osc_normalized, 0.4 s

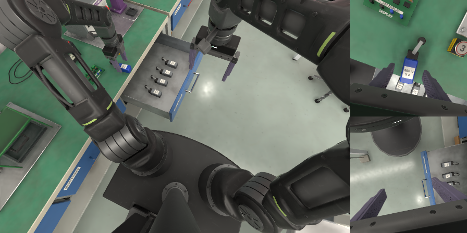R 387 58 1066, 0 0 -100, 0 100 0, 110. L 421 500 847, 0 0 -100, 99 15 0, 68. Camera 23 25 1524, 33 14 -93, 40 -92 0

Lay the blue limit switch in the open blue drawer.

[0.000, 0.000, 0.000, 0.000, 0.000, 0.000, -1.00, -0.002, -0.002, -0.166, -0.003, -0.001, 0.000, 0.52]
